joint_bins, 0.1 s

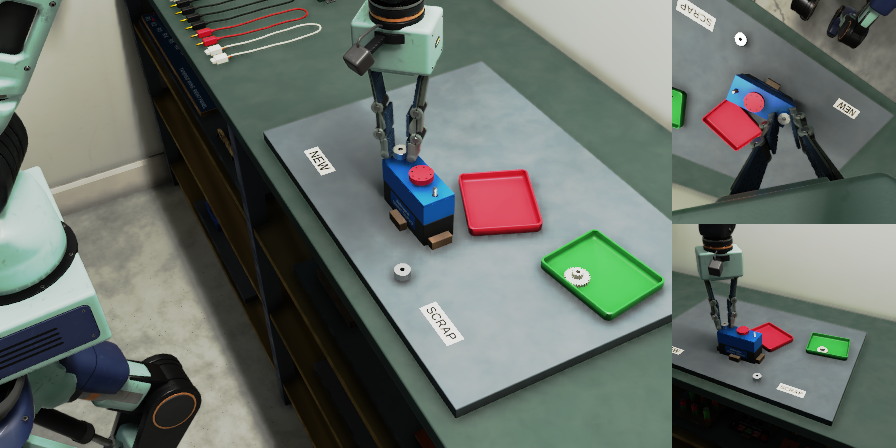R joints 26 28 24 100 -13 56 -38, 518 -57 112, 0 0 -100, -67 74 0, 20. Torso joints 283. Base. Camera 78 -808 761, 31 68 -67, 88 -47 -7

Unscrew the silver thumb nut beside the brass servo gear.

137 130 139 128 122 129 89 27 127 128 128 128
